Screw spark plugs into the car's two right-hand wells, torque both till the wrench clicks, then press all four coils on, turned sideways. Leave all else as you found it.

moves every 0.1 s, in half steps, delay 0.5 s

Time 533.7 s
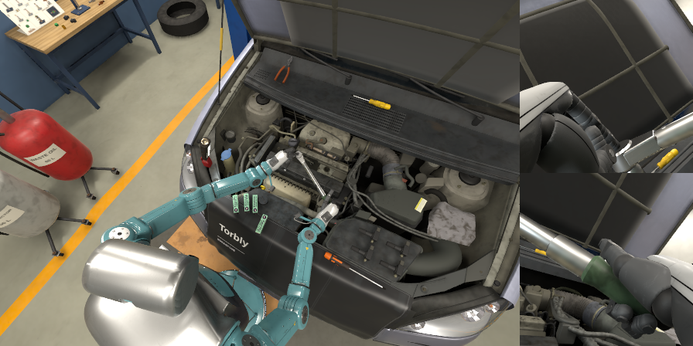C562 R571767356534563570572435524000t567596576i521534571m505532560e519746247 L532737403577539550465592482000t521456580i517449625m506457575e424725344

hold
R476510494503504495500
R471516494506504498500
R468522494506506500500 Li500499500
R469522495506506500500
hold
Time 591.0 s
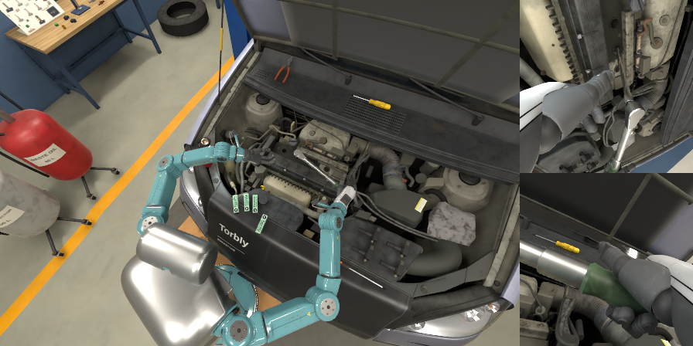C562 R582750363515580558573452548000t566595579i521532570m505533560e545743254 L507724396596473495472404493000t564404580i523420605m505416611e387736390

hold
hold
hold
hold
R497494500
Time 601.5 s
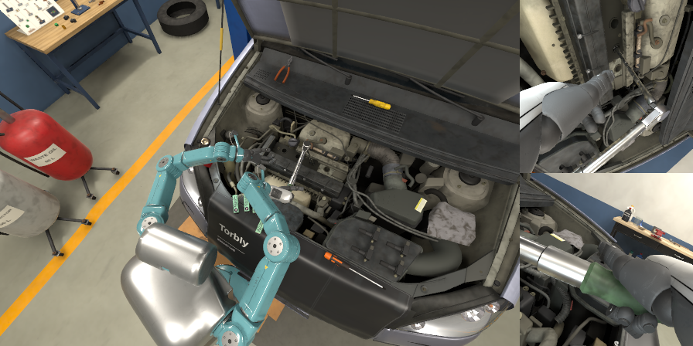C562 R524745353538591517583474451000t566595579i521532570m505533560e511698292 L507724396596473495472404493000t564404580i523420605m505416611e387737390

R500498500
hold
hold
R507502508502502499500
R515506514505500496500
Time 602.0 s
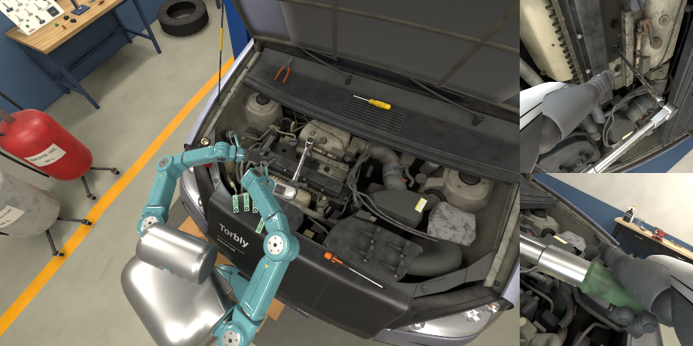C562 R527744356537591516583475451000t566596578i521532569m505533560e511700293 L507724396596473495472404493000t564404580i523420605m505416611e387737390

R517508517505500496500e501522510
R519508518505502496500e501526507
R519510518505502496500e496524511
R519510518506500495500e499522508
R519510518506500495500e499524508
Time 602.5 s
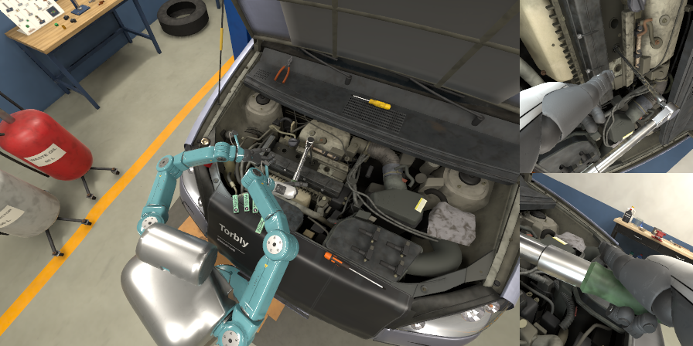C562 R528744357539591517583474450000t566596578i521532569m505533560e510701293 L507724396596473495472404493000t564404580i523420605m505416611e387737390

R519510515505500496500e499526508
R511506509
hold
hold
R500498500497502500500
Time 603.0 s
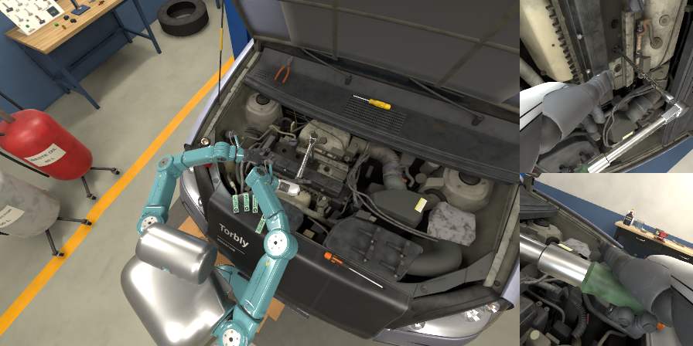C562 R533747362543588522582473449000t566596578i521532570m505533560e511706295 L507724396596473495472404493000t564404580i523420605m505416611e387737390

hold
hold
R499498498497500503500
hold
R495496494495500504500 L504500499499500498500
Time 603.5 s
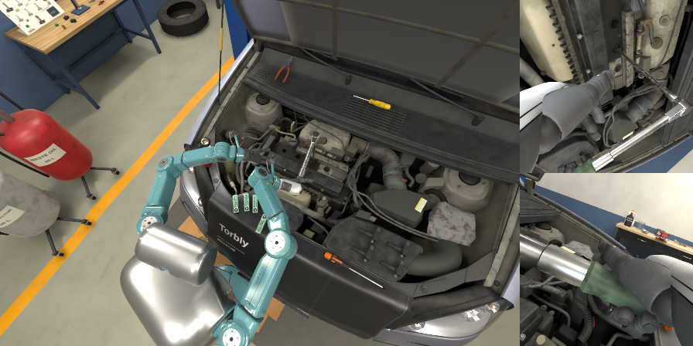C562 R535749364544587523581472449000t566596578i521532570m505533560e511710296 L507724396596473495472404493000t564404580i523420605m505416611e387737390

R485490486494500505500 L512504495496500495500
R477484480491500508500 L525508492492498488500
R475484477489502509500e501476492 L536512490488498484500
R476486476489502509500e498464491 L548514488484498479500e534532494
R476486476491500508500e495462491 L553516485483498478500
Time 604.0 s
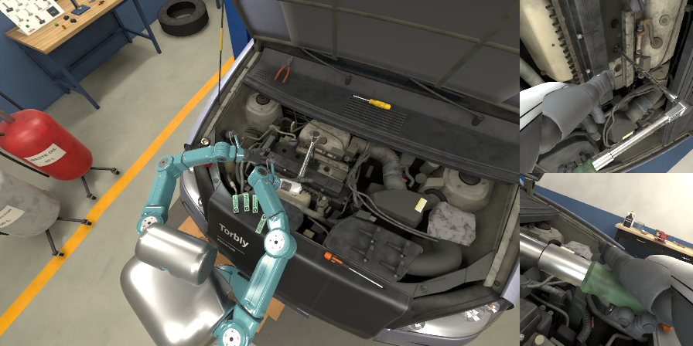C562 R535748364544587522581472449000t566596578i521532570m505533560e510710296 L507724396596472495472404493000t564404580i523420605m505416611e387737390

R482482479e495464488 L554514482483498478500
R491482489500502503500 L554518482482498476500
R501478502504502502500 L553516485482498476500
R501476504507502499500 L552518484483498478500
R500478503 L542512487487498482500
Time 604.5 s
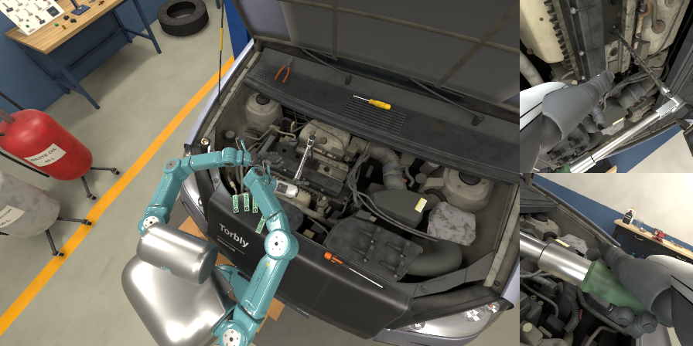C562 R529745358539590517583474450000t565596578i521532570m505533560e511705295 L516726394591459499459409502000t564404580i523420605m505416611e393742389

R498486501506500498500 L530508489489498488500
L516504494493500492500
L506502498497500497500
hold
hold
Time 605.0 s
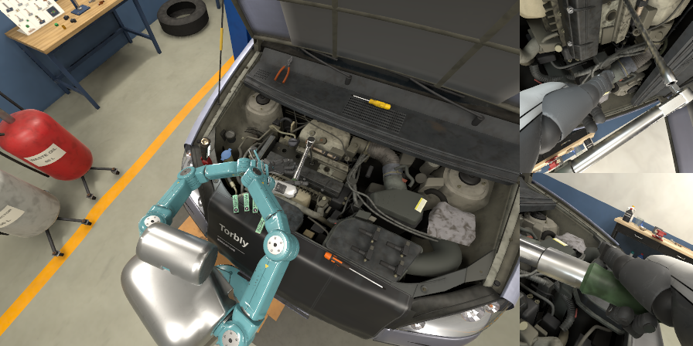C562 R527741357538591518583475450000t566595579i521532570m505533560e511700293 L529729390581442508442420514000t564404580i523420605m505416611e406753383

hold
hold
hold
L500498497
hold
hold
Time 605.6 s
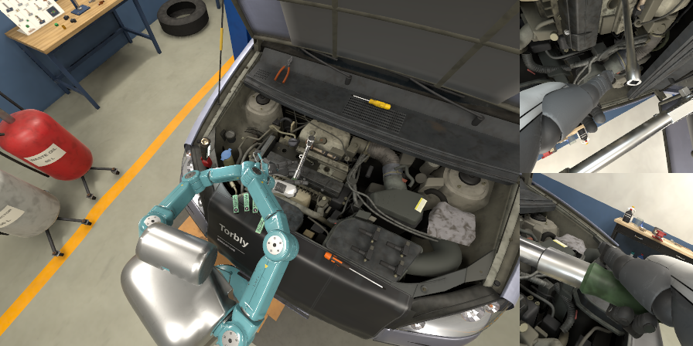C562 R527741357538591518583475450000t566595579i521532570m505533560e510699293 L532730389578439511438423517000t564404580i523420605m505416611e410757380

hold
R499480498 L499494498
R499466498 L499486498
R499458498 L499474498
R496460498507500496500e495476491 L501466502
R497472500e495478491 L510462502
R499486498509500498500 L515464502
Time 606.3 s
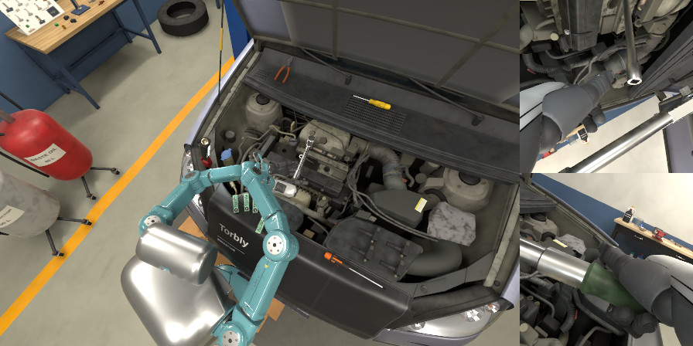C562 R527740357538591518583475450000t566595579i521532570m505533560e510699293 L532730389578439511438423517000t564404580i523420605m505416611e411757380

R500496500 L524470503500502500500
L531476505
R498496501506500498500 L532476506
L529476506
L525478505
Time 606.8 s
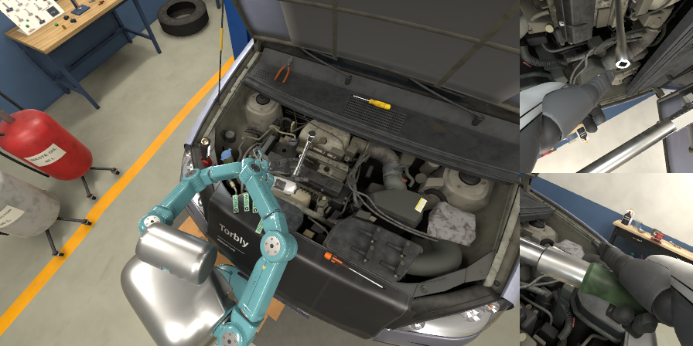C562 R527733357539590519583475450000t566595579i521532570m505533560e509695292 L534722389578439511438423517000t564404580i523420605m505416611e412754381

L520480504500502500500
L515482502
L513482502e513478499
L513482502
R499494498 L510486502
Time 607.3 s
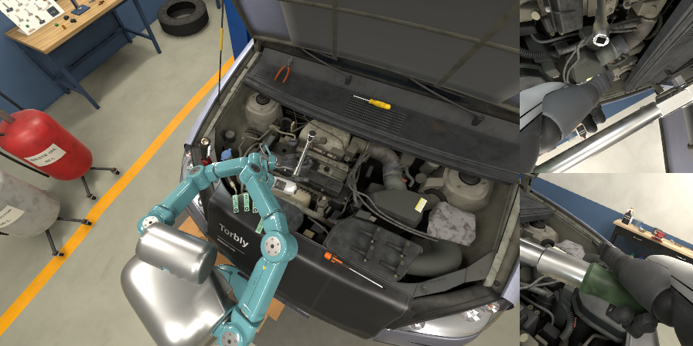C562 R527733357539590520583475449000t566595579i521532570m505533560e509695291 L542716391578439510438424518000t564404580i523420605m505416611e420746381

L507488502
L504492502
hold
L500498500
hold
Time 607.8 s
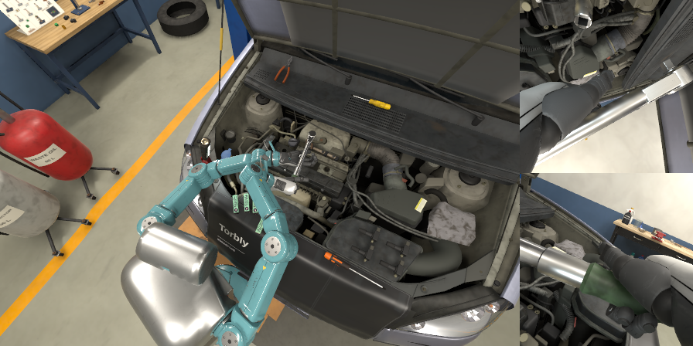C562 R527733357539590520583475449000t566595579i521532570m505533560e509695291 L546711392579439509438424518000t564404580i523420605m505416611e424740380

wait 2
Li499513493m500514492
hold
Li500512492m500514492
Li500510491m500511490
Li500509490m500510490
Li500508490m500508489
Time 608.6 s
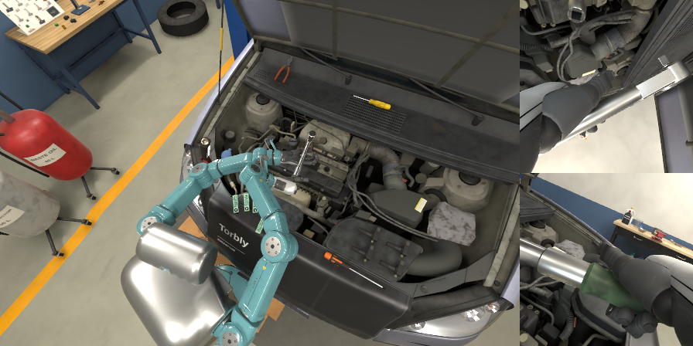C562 R527733357539590520583475449000t566595579i521532570m505533560e509695291 L547710392579439509438424518000t564404580i523420605m505416611e426739380

Li500506490m500507489
Li500500501m501507489
Li500498503m500507488
Lm500506488
Li500500499m500505490
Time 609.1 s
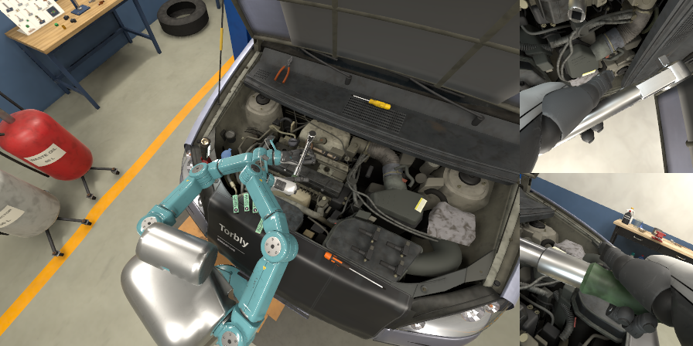C562 R527733357539590520583475449000t566595579i521532570m505533560e509695291 L547710392579439509438423518000t564404580i522439591m505438596e426739380

Lt499500500i500501498m500500499
Lt497499499i500502497m500500499
Lt496498499i500502497m500500498
L499500498t494497499i500502497m500500498
Lt494497499m500500497
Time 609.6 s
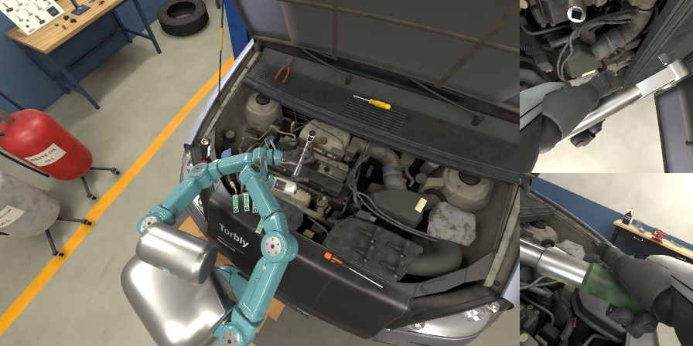C562 R527733357539590520583475450000t566595579i521532570m505533560e509695291 L547710392579439509438424518000t564404580i522442588m505449577e426739380

Li500502497
Lt497499499i500502496m500500497
L502500499i500502496m500500497
L504500499t500501500i500502495m500500496
L506500498t504501501i500502495m500500496
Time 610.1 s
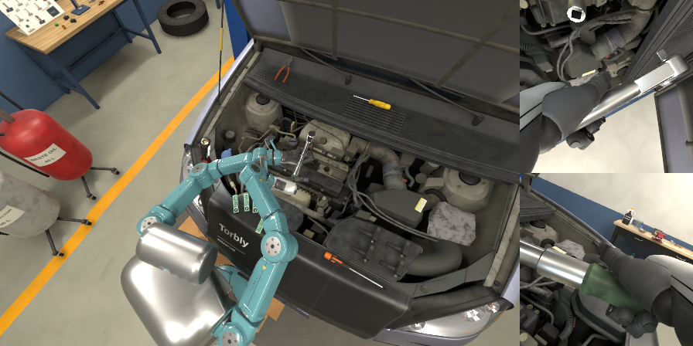C562 R527733357539590520583475450000t566595579i521532570m505533560e509695291 L547710392579439509438423518000t560403579i523444584m505451573e426739380

L504500499t506503502i500502495m500500496
L506502500t508504502i500502494m500500494
L506500500
L504500499i500501494m500499495
L502500499i500501494m500499494
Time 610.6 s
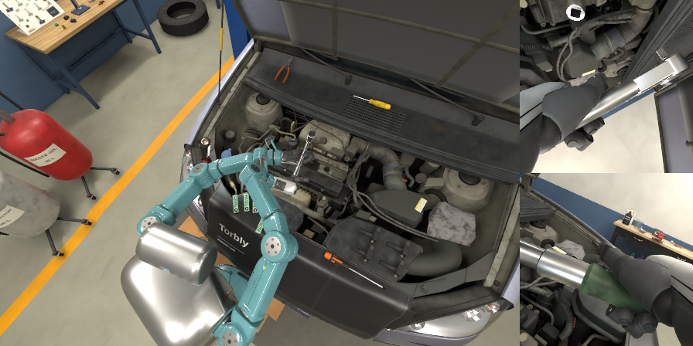C562 R527733357539590520583475450000t566595579i521532570m505533560e509695291 L547710392579439509438423518000t555401578i522447580m505451571e426738379

hold
Li500501494m500499494
Lm500499494
Li501501494
Lm500499494
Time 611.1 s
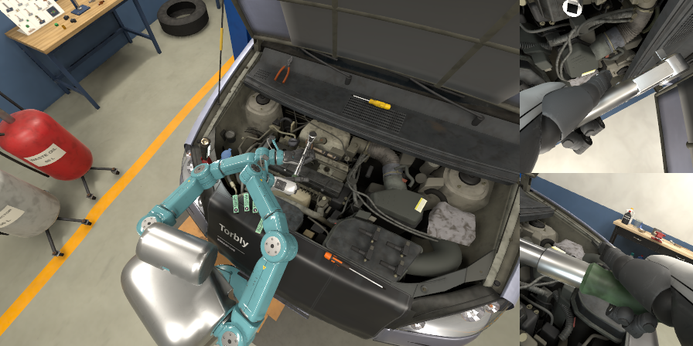C562 R527733357539590519583475450000t566595579i521532570m506533560e509695292 L549710392579439510439423519000t563403578i522450575m505453567e428738378

Li500501494
hold
Lm500499494
Li500500494
Li501500494
Li501500494
R499498498503500500500i501502495m500503496 Li501500494m501498494
Ri501512515m500507520 Lm501498494
Ri501535531m499527542 Li500500495
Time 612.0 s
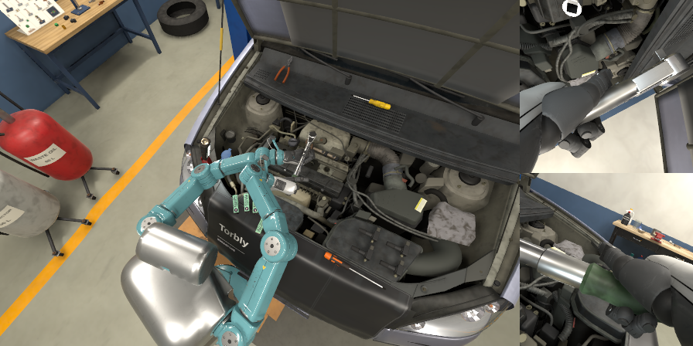C562 R527733357540590519582474450000t566595579i521532570m505533560e509695292 L549710392579440510439423519000t564403578i522454571m505456564e428738378

Ri502542530m499548546 Li500499495m500498494
Ri502542517m499547530 Li500499495m500498495
Ri502529505m500532511 Li500499495m500498496
Ri501511501m500510501 Lt500500501i500499495m500497497
Ri500499500m500500499 Li500499495
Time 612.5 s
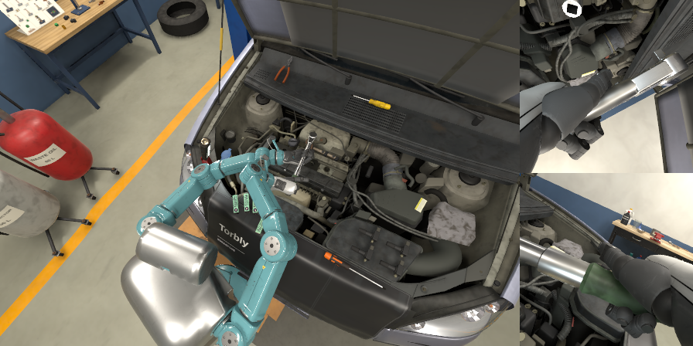C562 R527733357539590518583474450000t565595579i521534574m505534565e509695292 L549710392579440510439423519000t564403578i523457565m505458560e428738378

Ri500494500
hold
hold
hold
hold
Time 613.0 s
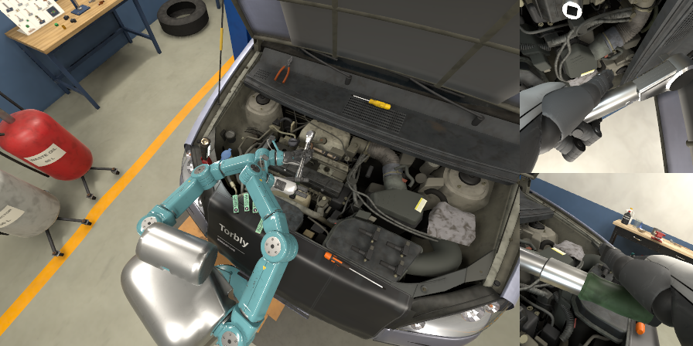C562 R527733357540590520582475449000t564596580i524587605m505587612e509695291 L549711392578438509438424518000t565405579i522458561m505458554e428739378

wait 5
R499496498
R499488496
R498478491e498480489
R495466486e495470486
R491458484e493466483
R488452484e486462483
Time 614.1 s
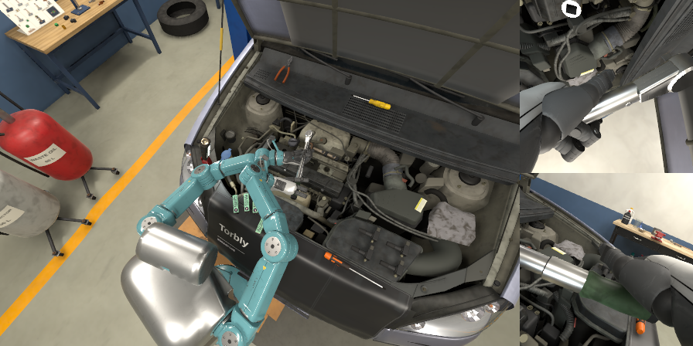C562 R527733357540590520582475449000t564596580i524581605m505584611e509695291 L549710392578438509437424518000t566405579i522459559m505458554e428739378

R487452485e483462483
R485454486e483466486
R488462489e484472488
R491472492e488482492
R493484495e493490495
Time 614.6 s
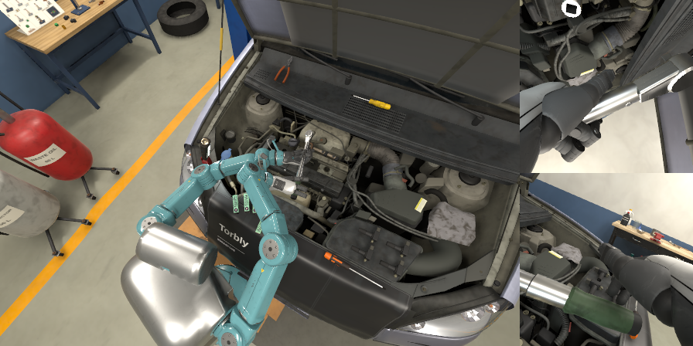C562 R526725354540590520583475449000t564596580i524581605m505584611e508689289 L549710392578438509437424518000t566405579i522459559m505458554e428739378

Re497496497
hold
hold
hold
R505490496507500508500 L497498497498500504500
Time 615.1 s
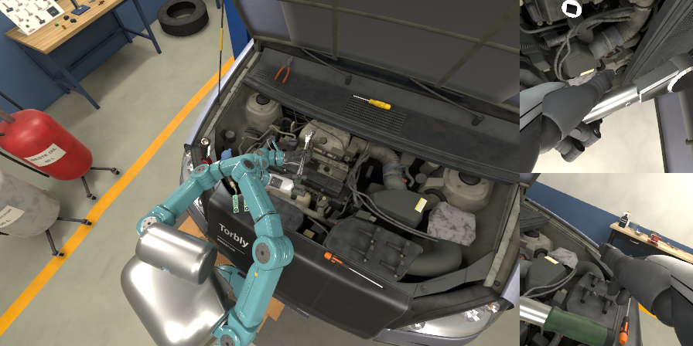C562 R523715351539590520582475449000t564596580i524581605m505584611e504681285 L549710392578438509437424518000t566405579i522459559m505458554e428739378

R513482491514500517500 L495502494499502508500
R525470483527500527500e542476450 L491506489501504513500
R534462478536500538500e551470431 L488508486500508516500
R541468477541500544500e568484422 L484510485502508517500
R547484480544500547500e580508422 L483512480502508520500
R555506487545500548500e587530424 L484514482502508520500
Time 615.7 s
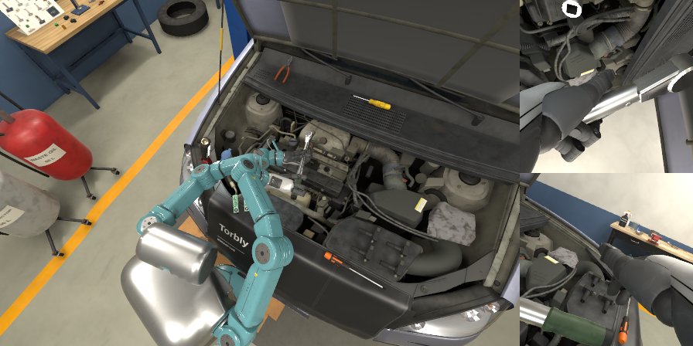C562 R523714351538590522583478449000t564596580i524581605m505584611e505681285 L549711392578438509438424518000t566405579i522459559m505458554e428739378

R559524491543500550500e587548426 L484514482502510520500
R557536498543500550500e584568432 L484510482502510520500
R551544506545500548500 L483510480503510519500
R540554521544502547500 L484512482503508519500
R526562536542502545500 L483512483503508521500
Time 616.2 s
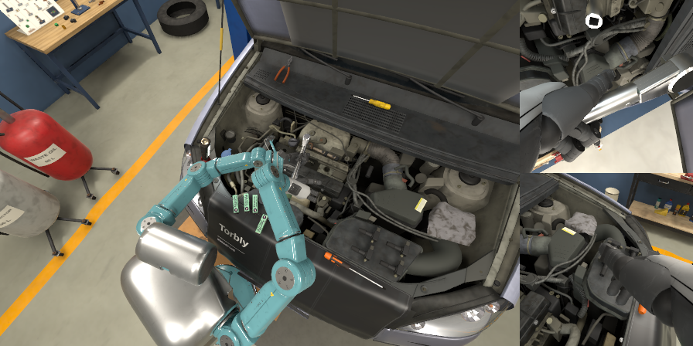C562 R531707348507586550583523449000t564596580i524581605m505584611e520677268 L545714388585448503448416519000t566405579i522459559m505458554e423737381

R514570549541500544500 L484512482503508521500
R506576556540500542500 L484512482502510520500
R500580561537500539500 L486516483500508518500
R495578561533500535500e509580511 L487518488502506517500
R486574557527500527500e502566520 L492520491502506511500
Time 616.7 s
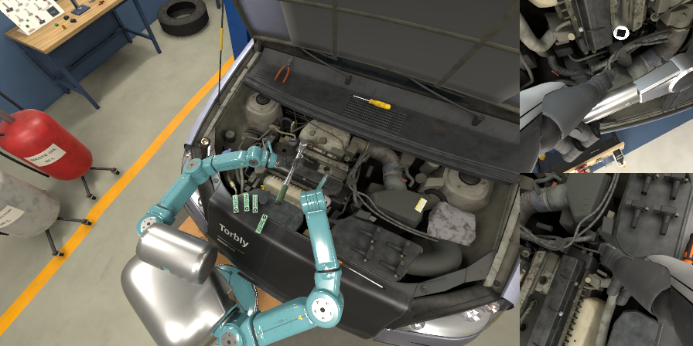C562 R544716350475555580560573468000t564596580i524581605m505584611e540694252 L541719383592462494463409520000t566405579i522459559m505458554e420735383

R481566551520502520500 L496520493501504507500
R482552540513500512500 L497520497
R486534526508500506500 L499514498498500504500
R492516512
R495506504
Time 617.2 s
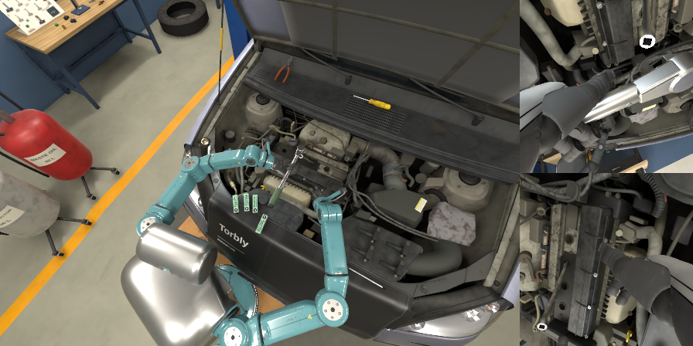C562 R545734365462513592528596498000t564596580i524581605m505584611e547717251 L538724379596476487479404519000t566405579i522459559m505458554e418732384

hold
hold
hold
hold
hold
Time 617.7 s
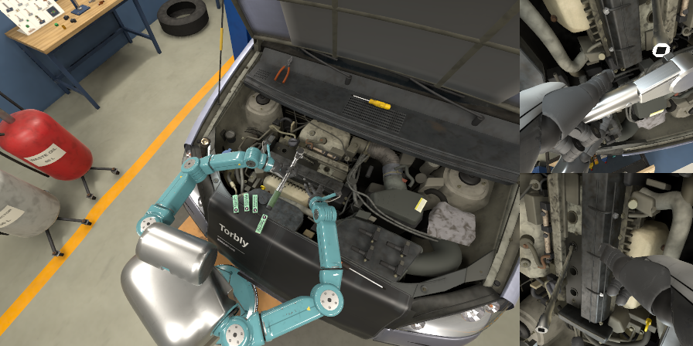C562 R542745374462499593517598509000t564596580i524581605m505584611e546727256 L537729378596478486481404519000t566405579i522459559m505458554e417734384

hold
hold
L500494500
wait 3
L496500498500504503500
L494502500500508500500
L489504502499512496500m500497499
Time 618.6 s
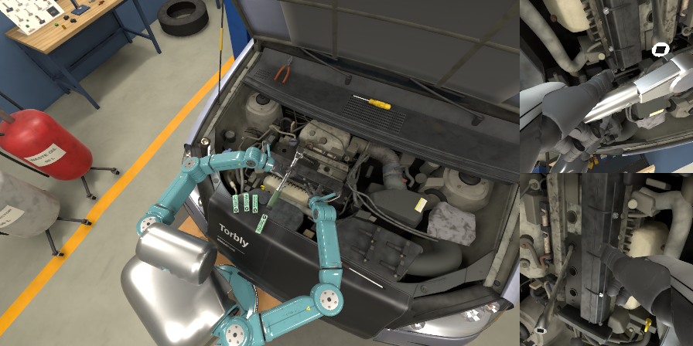C562 R542746374462499593518598508000t564596580i524581605m505584611e546727256 L537729378596478486481404519000t566405579i522459559m505458554e417734384

L486506502499516493500
L484508503502518493500
L486510502503518495500
L487512501505514496500
L492512499505510496500
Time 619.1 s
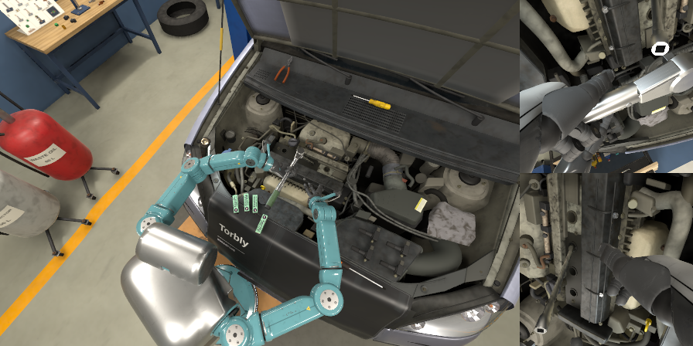C562 R542745374462499593518598508000t564596580i524581605m505584611e546727256 L536729378595476482480404519000t566405579i522459559m505458554e417735384

L494510500504506499500
L497508497501504502500
hold
L500498500500502503500
L500496500
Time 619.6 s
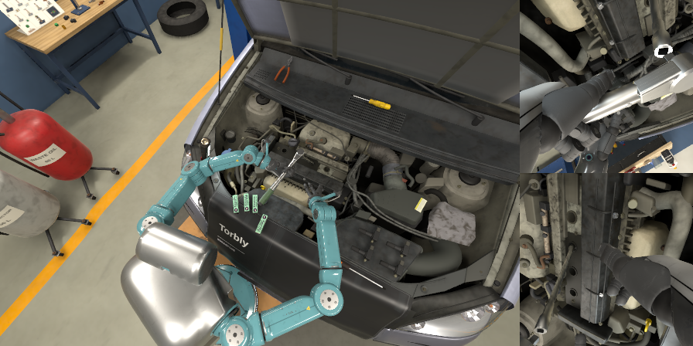C562 R542746374462499593518598508000t564596580i524581605m505584611e546727256 L532732378590470468475405520000t565405579i522459559m505458554e415742384

hold
hold
L502498499
L502500499
hold
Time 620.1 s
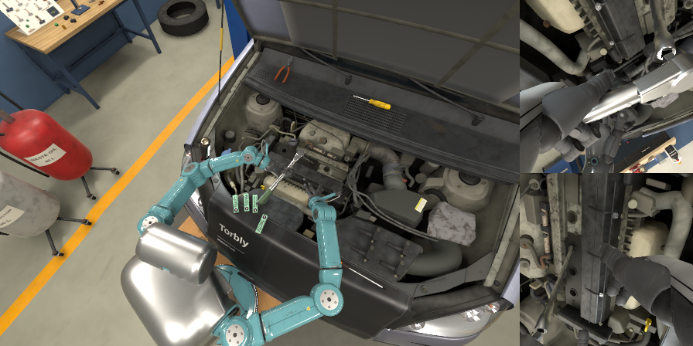C562 R542745374462499593518598508000t564596580i524581605m505584611e546727256 L532734378588468465474405519000t565405579i522459559m505458554e415744384

L500500500
L499502498
L499502498
L500502500
hold
L500500497
hold
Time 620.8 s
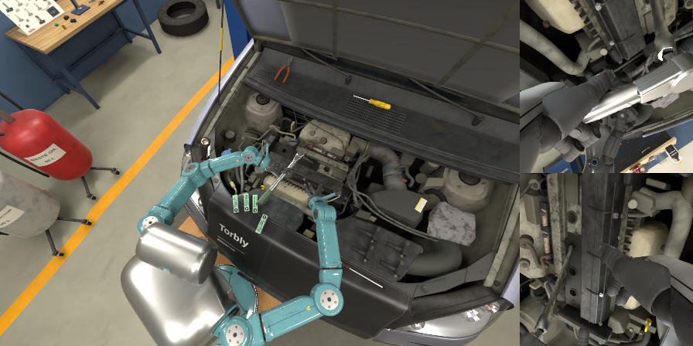C562 R542745374462499593518598508000t564596580i524581605m505584611e546727256 L532734378588468465474405519000t565405579i522459559m505458554e415744383

hold
hold
hold
hold
hold
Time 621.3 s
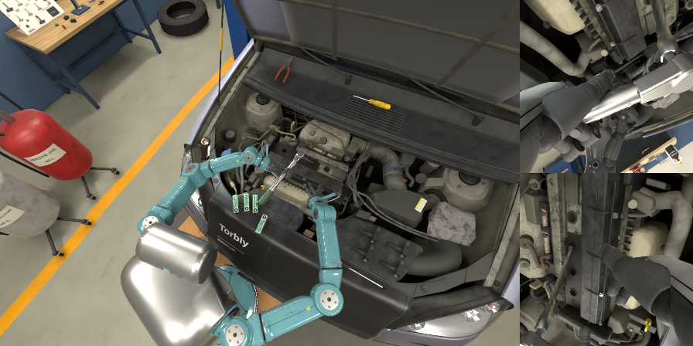C562 R542746374462499593518598508000t564596580i524581605m505584611e546727256 L532735377588468465474405519000t565405579i522459559m505458554e415745383

L501496502
L504496505
L505494506
L507492508
L509490511501500502500
L512490511
L515490514503500503500
L516490518504500502500
L516490518503500500500
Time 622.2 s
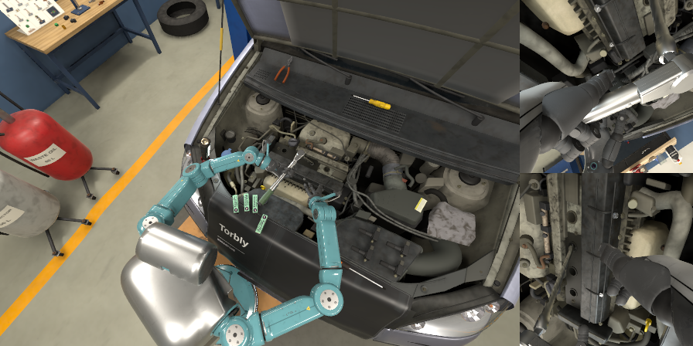C562 R542746374462499593518598508000t564596580i524581605m505584611e546727256 L533735378588468465474405519000t565405579i522459559m505458554e415745383

L516492518503500500500
L517492517504500499500
L517494517504500499500
L517496517503500500500
L516496518503500500500
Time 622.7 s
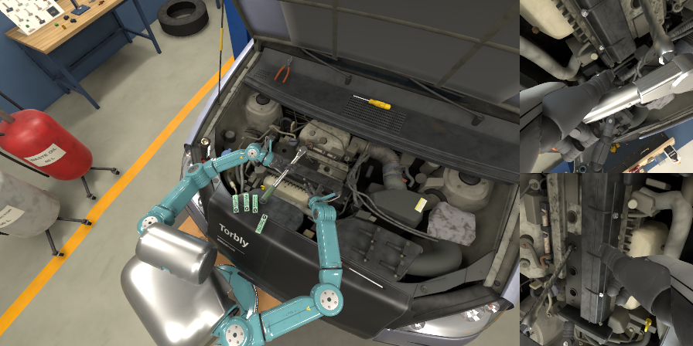C562 R542745374462499593518598508000t564596580i524581605m505584611e546727256 L536733382587468464472405516000t565405580i522459559m505458554e420743382

L516494518503500500500
L513496515503498500500
L507496508
hold
L500496500
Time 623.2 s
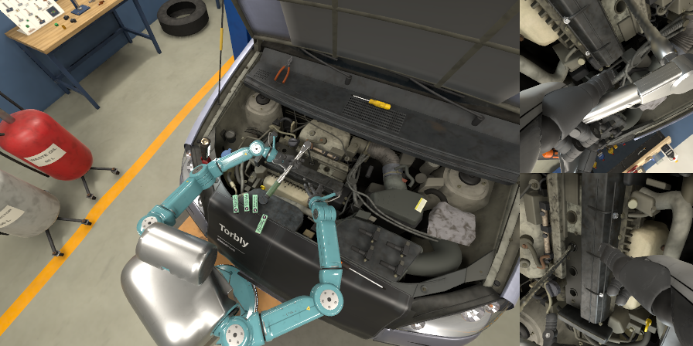C562 R542745374462499593518598508000t564596580i524581605m505584611e546727256 L540732387586466462469406513000t565405580i522459559m505458554e425741379

hold
hold
hold
hold
L502500499
L501504502
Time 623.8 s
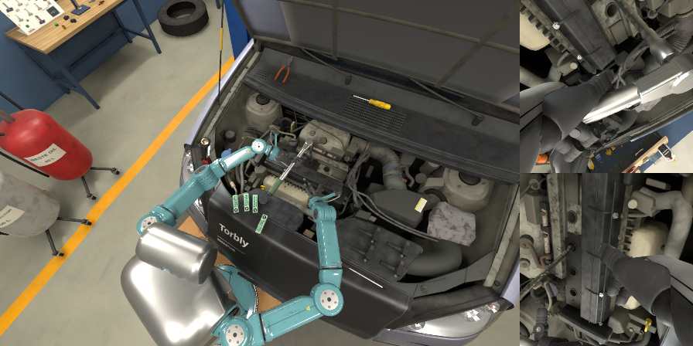C562 R542745374462499593518598508000t564596580i524581605m505584611e546727256 L543732390586465462467406512000t565404580i522459559m505458554e429739377

L501506502
L500504500
L502504499
L500504500
L500502500
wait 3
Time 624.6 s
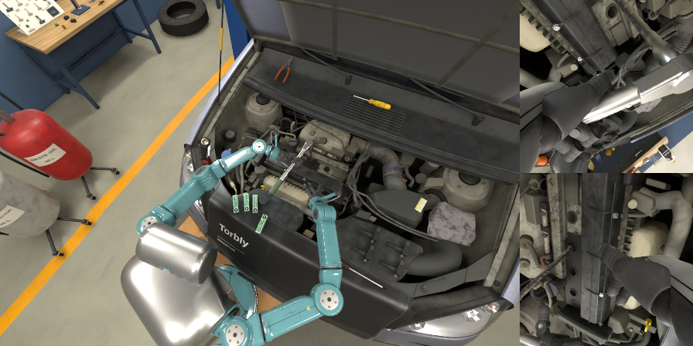C562 R542746374462499593518598508000t564596580i524581605m505584611e546727256 L543734390586465462467406512000t565404580i522459559m505458554e430739377

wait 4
R501498502502498496500
R504496502504498489500
R506494500507496481500
R508490501510494472500
R510488502514490464500
R511484504517488456500
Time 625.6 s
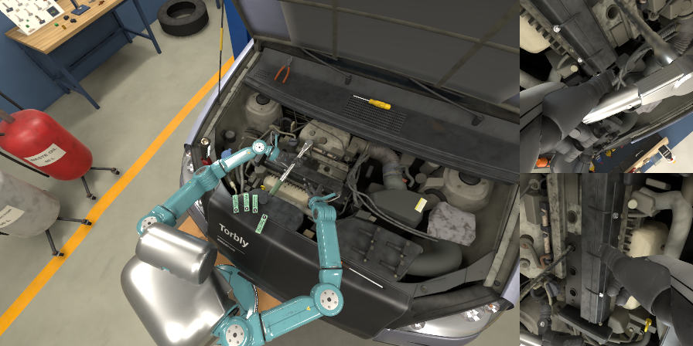C562 R542745374462499593518598508000t564596580i524581605m505584611e546727256 L543734390586465462467406511000t565405580i522459559m505457554e430740377

R511480504519488449500e502510490
R510476502521486442500e503512492
R507472502523484432500e504508489
R503468500525480425500e504506489
R496464498525480417500e504506489
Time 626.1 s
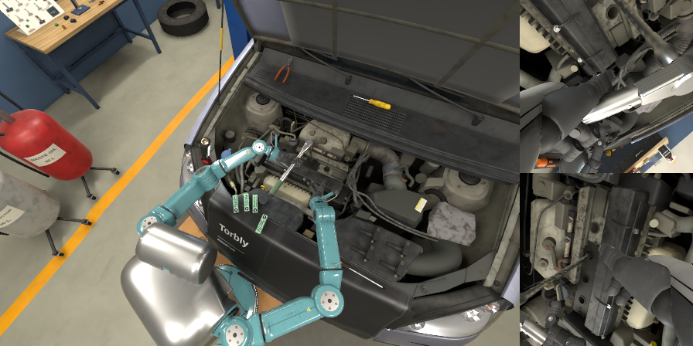C562 R543743375456501590540590519000t564596580i524581605m504584611e546726255 L543734390586465462467406511000t565405580i522459559m505457554e430740377

R493462495527480410500e504508486
R486460493528478404500e502508485
R478460490528476398500e502508485
R470462487528478393500
R466468482529478387500
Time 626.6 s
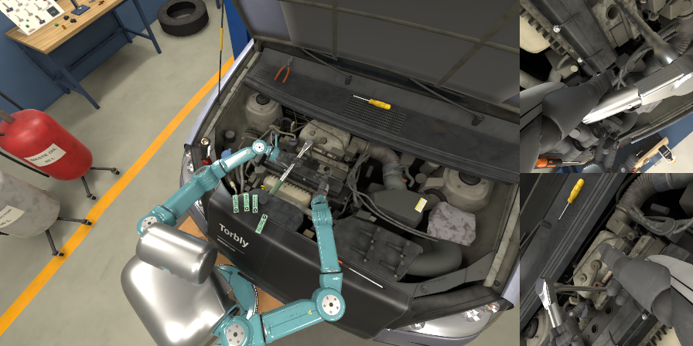C562 R545737375446513583578546543000t564596580i524581605m504584611e547728253 L543734390586465462467406511000t565405580i522459559m505457554e430740377

R457470479529478381500
R454474474531478377500
R449482473534480375500
R447490470535480373500
R445496468535480373500
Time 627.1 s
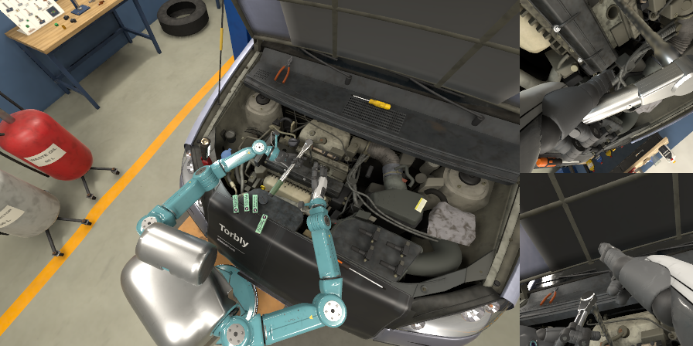C562 R540728373455540580568458560000t564596580i524581605m504584611e548730249 L543735390586465462467406511000t565405580i522459559m505457554e430740377

R447504467535482373500
R448512465535482373500e503506482
R453520464537482375500
R460526466535480376500
R464530468535480379500e501504483
